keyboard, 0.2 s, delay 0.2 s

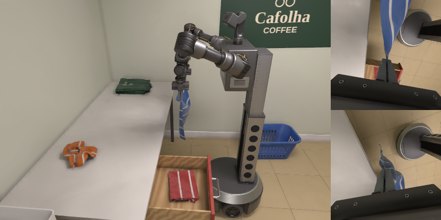R 128 686 1801, -4 99 -12, 98 2 -19, 2. L 76 649 1409, 0 100 0, 99 0 -14, 2. Base. Camera 1723, -2 46 89, 100 4 0

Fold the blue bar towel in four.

R> d2 r2 w3 i2 q1 x2 L> f8 s4 x1
